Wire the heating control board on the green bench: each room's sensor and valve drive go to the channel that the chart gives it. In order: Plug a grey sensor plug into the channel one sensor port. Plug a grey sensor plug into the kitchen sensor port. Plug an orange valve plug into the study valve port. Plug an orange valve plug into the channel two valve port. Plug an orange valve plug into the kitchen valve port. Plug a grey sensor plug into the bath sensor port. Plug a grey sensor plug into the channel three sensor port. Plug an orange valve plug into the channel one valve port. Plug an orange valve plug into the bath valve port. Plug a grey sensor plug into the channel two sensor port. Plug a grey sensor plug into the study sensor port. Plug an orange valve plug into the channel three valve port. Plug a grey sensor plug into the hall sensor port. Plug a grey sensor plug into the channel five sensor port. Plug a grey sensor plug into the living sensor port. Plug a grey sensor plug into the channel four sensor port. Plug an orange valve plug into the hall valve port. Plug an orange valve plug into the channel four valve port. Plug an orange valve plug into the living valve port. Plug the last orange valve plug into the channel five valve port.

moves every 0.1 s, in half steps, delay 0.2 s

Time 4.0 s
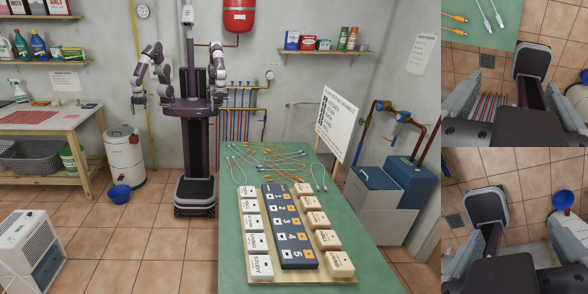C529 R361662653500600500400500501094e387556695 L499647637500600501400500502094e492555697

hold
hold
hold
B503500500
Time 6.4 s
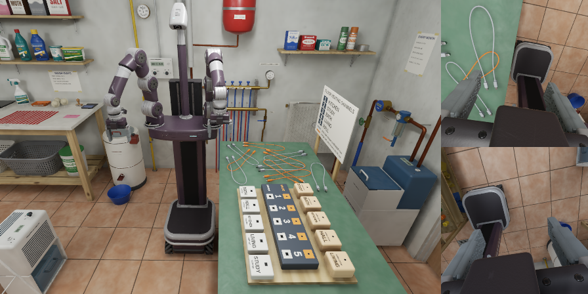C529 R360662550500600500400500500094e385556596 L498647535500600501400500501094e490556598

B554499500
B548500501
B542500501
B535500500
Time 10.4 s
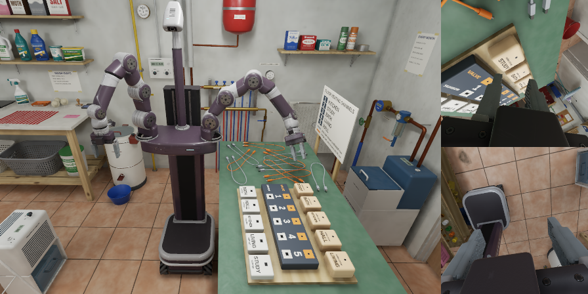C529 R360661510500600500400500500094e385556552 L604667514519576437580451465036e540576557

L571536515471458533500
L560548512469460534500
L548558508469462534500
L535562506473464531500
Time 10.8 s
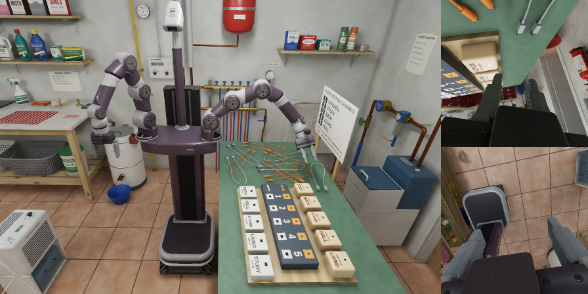C529 R360661510500600500400500500094e385556552 L620673517522567429595470501036e553588561

L519556504478470528500
L511548503482476523500
L508554502489486512500
L507560503495494503500
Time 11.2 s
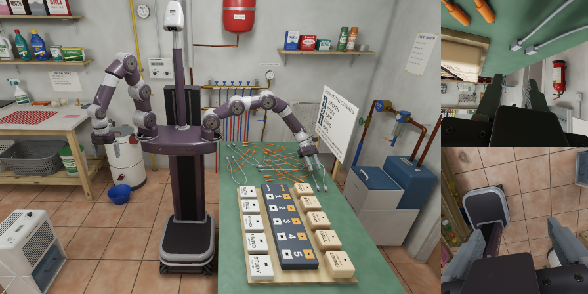C529 R360661510500600500400500500094e385556552 L626686518524559423596495526036e561604564

L504540502
L501514502
hold
hold
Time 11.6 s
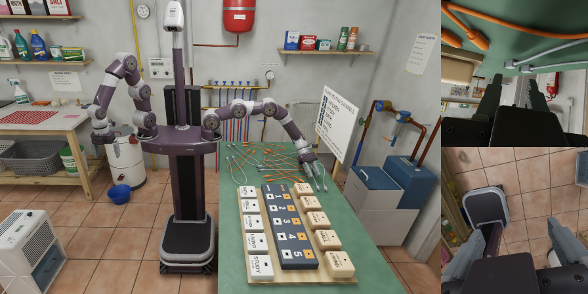C529 R361661510500600500400500500094e385556552 L628695518525557422595500530036e564614564

hold
hold
L499496498
hold
L497496499
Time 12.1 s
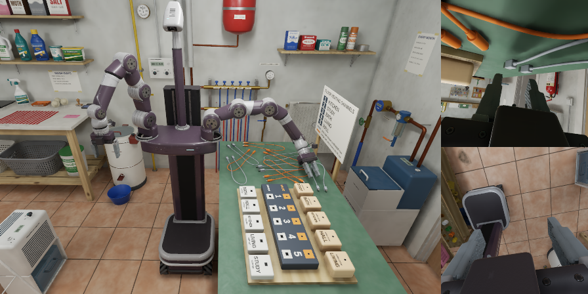C529 R360661510500600500400500500094e385556552 L628696518525557422595500531036e564614564

hold
hold
hold
L502506477
L507514455500502500500
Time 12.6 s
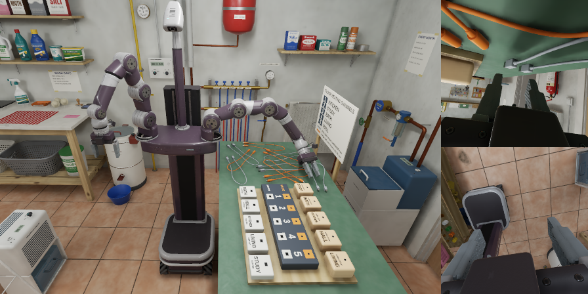C529 R360661510500600500400500500094e385556552 L628695518525557422595500531036e564613564

L510520451
L508520460
L505520473
L502518485
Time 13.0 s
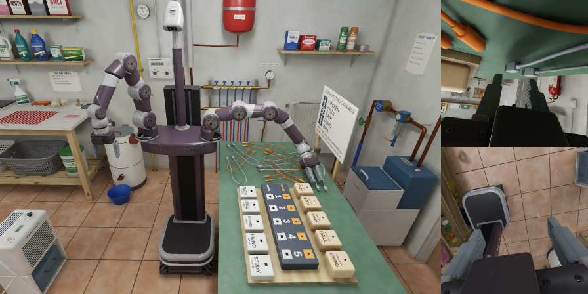C529 R360661510500600500400500500094e385556552 L630699510524558422596500529036e565618560

L500516493
L500514496500500500492
hold
hold
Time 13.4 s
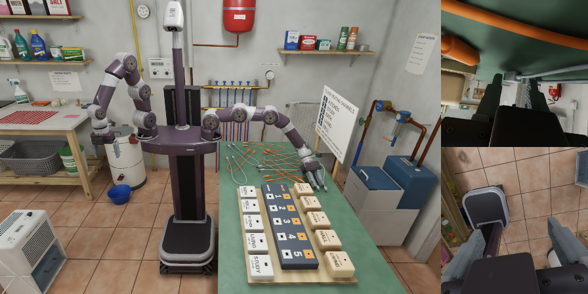C529 R360661510500600500400500500094e385556552 L630703506524558422596500530035e566622558

hold
L497498499500500500472
hold
hold
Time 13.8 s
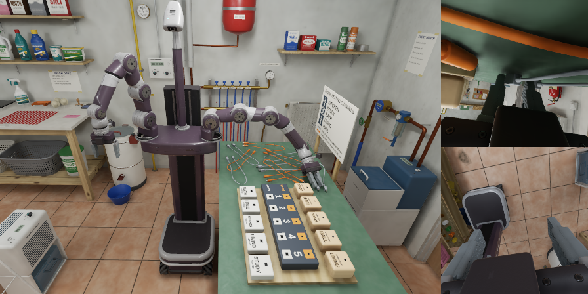C529 R360661510500600500400500500094e385556552 L631704506524558422596500530028e566624557

L498498501
L498492501
L494464499
L492434498499502498500
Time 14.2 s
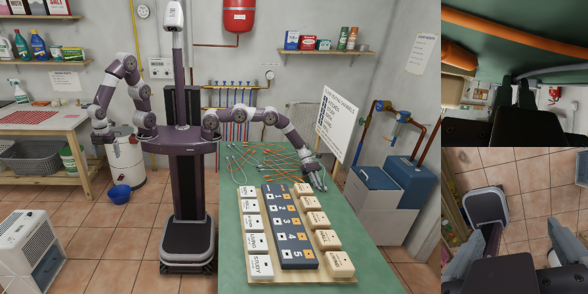C529 R360661510500600500400500500094e385556552 L630704506524558422596500529012e566624557

L489426497503508493500
L489436497508514486500
L492446498512522474500
L493452497515530467500
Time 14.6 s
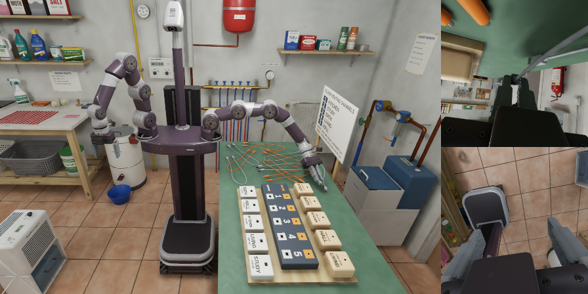C529 R360661510500600500400500500094e385556552 L629694506524558422596498528012e564614557

L488454496517534463500
L482454495518538461500
L477454493519540459500
L472458489518540461500
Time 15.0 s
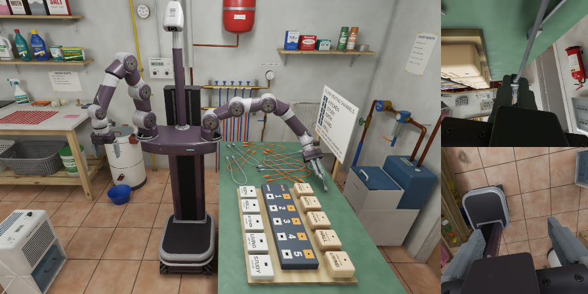C529 R361661510500600500400500500094e385556552 L627682505522561424595470504012e561605557

L465464486518540461500
L462470484518540461500
L457476484516540462500
L454482484516540462500
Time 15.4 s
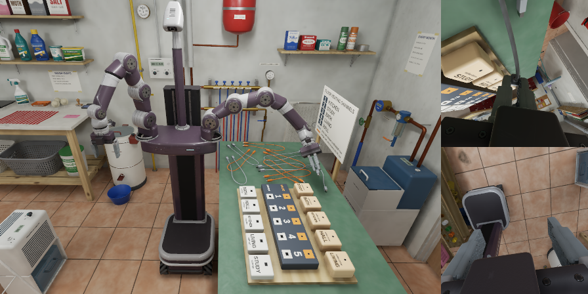C529 R360661510500600500400500500094e385556552 L621675503519565426579445472012e557597555

L453490482516542462500
L452494480515544464500
L452496480515542464500
L451498481514542463500
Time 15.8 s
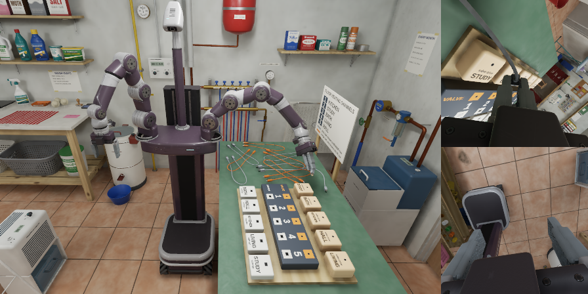C529 R360661510500600500400500500094e385556552 L612672499516568428548431446012e551589552

L451498481514544463500
Re500502500 L452498483513544464500e482478486
L452500480514544465500
L453500482514546465500
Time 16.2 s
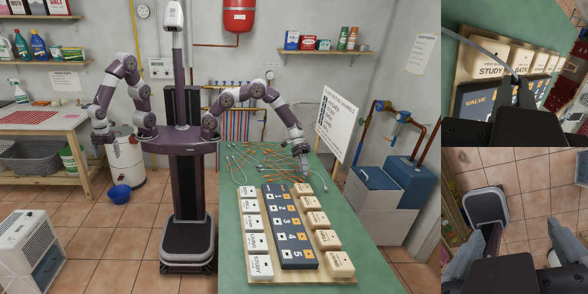C529 R360661510500600500400500500094e385556552 L602672495513571431508430429012e546585550

L452498480514546465500
L451498481511546465500
L451498481509546466500
L452498483510546468500
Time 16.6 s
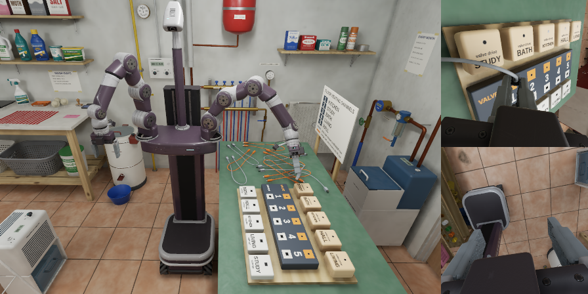C529 R360661510500600500400500500094e385556552 L594672491510574434472438427012e541581547

L452498483512546466500
L452500483510548468500
L453500482510548468500
L453500482509548469500
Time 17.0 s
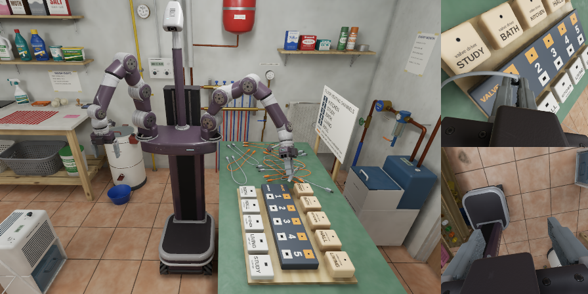C529 R360661510500600500400500500094e385556552 L582672487507577437431458441012e535578544

L453502482509548469500
L453504482509548469500
L457508484508546471500
L461510487506540475500
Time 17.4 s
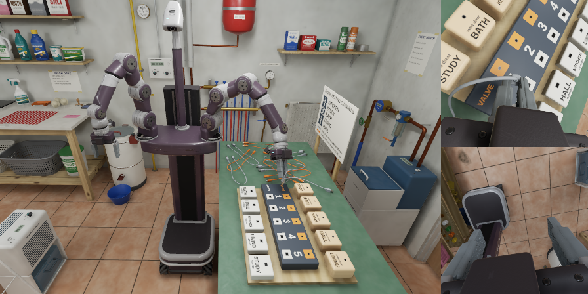C529 R360661510500600500400500500094e385556552 L573673483504580440407481469012e530576542

L464514487503532482500
L464522487503522486500
L468538487503512493500
L472548489
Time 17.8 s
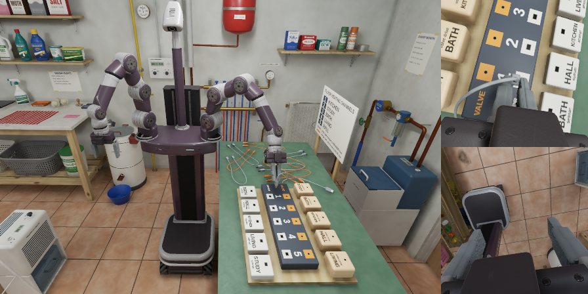C529 R360661510500600500400500500094e385556552 L565676480501582442400498495012e526576540

L482534495e507518489
Le504504495
hold
hold
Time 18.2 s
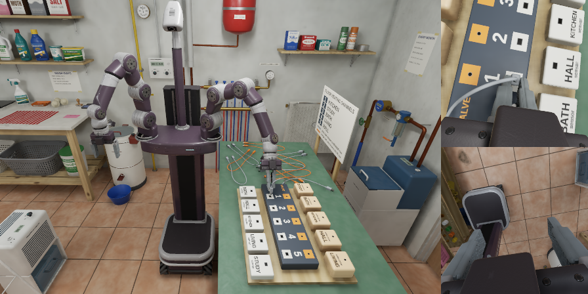C529 R360661510500600500400500500094e385556552 L560684478501582443400499498012e526581536

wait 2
L498500501
L498506501501502497500
L498510501
L497510502502502499500
